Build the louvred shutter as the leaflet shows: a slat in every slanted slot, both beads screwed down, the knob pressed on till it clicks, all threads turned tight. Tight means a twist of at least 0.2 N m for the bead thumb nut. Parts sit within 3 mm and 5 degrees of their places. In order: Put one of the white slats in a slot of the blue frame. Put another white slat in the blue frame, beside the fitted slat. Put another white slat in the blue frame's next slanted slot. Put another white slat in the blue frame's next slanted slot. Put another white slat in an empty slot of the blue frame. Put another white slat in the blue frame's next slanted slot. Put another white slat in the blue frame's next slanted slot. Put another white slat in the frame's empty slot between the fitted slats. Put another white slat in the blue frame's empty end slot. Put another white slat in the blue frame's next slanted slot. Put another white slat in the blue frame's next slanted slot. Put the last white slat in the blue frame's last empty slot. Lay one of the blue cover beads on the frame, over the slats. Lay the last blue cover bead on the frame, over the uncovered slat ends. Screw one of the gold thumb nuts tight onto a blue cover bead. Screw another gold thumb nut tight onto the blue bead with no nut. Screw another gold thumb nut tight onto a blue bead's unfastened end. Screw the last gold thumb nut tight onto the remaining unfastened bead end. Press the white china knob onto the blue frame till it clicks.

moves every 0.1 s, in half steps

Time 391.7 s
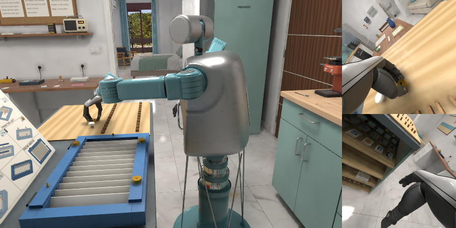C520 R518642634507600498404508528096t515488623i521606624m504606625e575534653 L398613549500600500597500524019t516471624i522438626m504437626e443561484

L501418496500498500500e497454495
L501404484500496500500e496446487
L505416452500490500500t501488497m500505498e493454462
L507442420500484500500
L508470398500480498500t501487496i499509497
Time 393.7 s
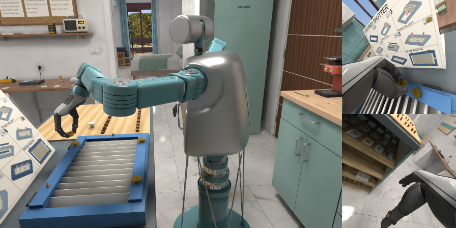C520 R518642634507600498404508528096t515488623i521606624m504606625e575534653 L408591450500600501558499582017t516471624i522439625m504438625e467550413

L509500388498478500500
L509500388500478500500
L509500388500476500500
L509498388498476500500
L511498388498476500500
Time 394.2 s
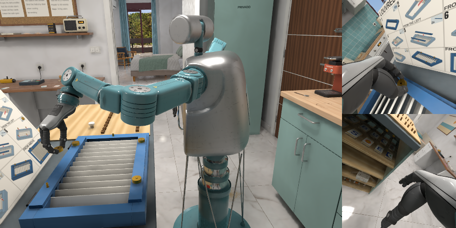C520 R519642634507600498404508528096t515488623i521606624m504606625e575534653 L410591420500600501539499592017t516471624i522438625m504438625e481552403

L511500388498476502500
L510508394500478502500
L508518406500480500500
L506530438500488500500
L503538472498494500500
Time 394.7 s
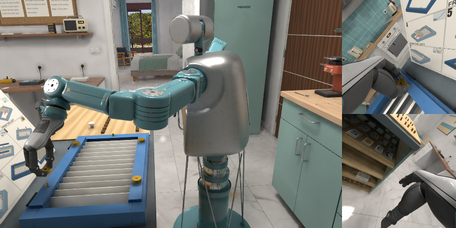C520 R519642634507600498404508528096t515488623i521606624m504606625e575534653 L413595395500600501522499598017t516471624i522438625m504438625e489554399

L502526492
hold
hold
hold
hold
L498504502
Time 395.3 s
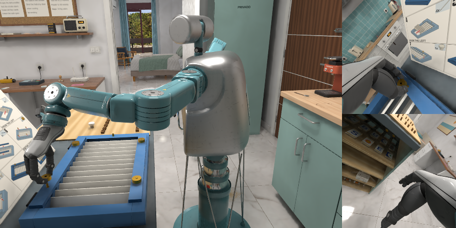C520 R519642634507600498404508528096t515488623i521606624m504606625e575534653 L413598394500600500521500598017t516471624i522438625m504438625e489554399

L496508499
L496510499t500485495m501505498
L500508500
L500508500
L500508500
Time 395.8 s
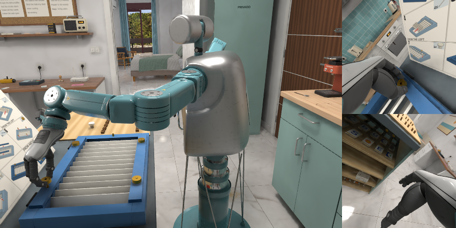C520 R519642634507600498404508528096t515488623i521606624m504606625e575534653 L412601394500600500521500598018t515471624i522438625m504437625e489554399

L500506500
hold
hold
hold
L502506500t501482495i498512496m500507498
L504510501500504500500t501481494
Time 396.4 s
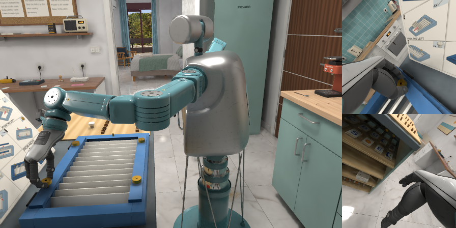C520 R518642634507600498404508528096t515488623i521606624m504606625e575534653 L413602394500600500521500598018t515471624i522438625m504437625e489554399

L504508501500524500500
L502502500500548500500i499513496m501507497
Re498500500 L502500500502576500500e565510480
L502500498502598500500
L502502498502606500500
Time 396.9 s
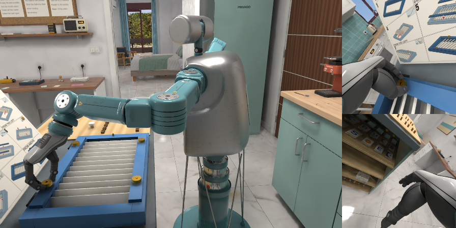C520 R519642634507600498404508528096t515488623i521606624m504606625e575534653 L413603394500600500567500575017t516471624i521438625m504438625e501556395

L502500498500606500500
L502500498500600500500e536510495
L500500498500596502500
L500500498502592502500
L501500496502592500500
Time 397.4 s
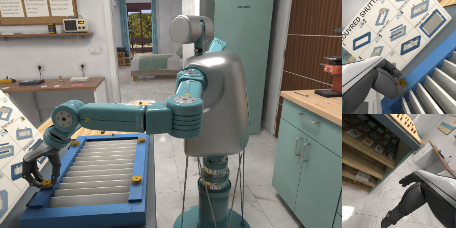C520 R519642634507600498404508528096t515488623i521606624m504606625e575534653 L413603394500600500600500494017t516471624i521438625m504438625e509557394

L499500496500594500500
L499502496500600500500
L498502498500602500500t499486496i500509497m500504498
L498500498500588500500t499496499i500503499m500501499
L498500498500560502500t499501500i500499500m500499500
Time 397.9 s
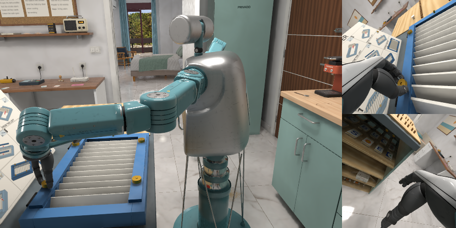C520 R519642634507600498404508528096t515488623i521606624m504606625e575534653 L413603394501600500561500421018t518471624i522438626m504438625e491555398

L498502498500518500500t499502500i499499500m500498500
L498502498500476500500t499502500i499499500m500498500
L498502498498434500500t499502500i500498500m500497500
L500502498498406500500t499506500i500493499m500493500e593518471
L502498500500398500500t499505500i500493499
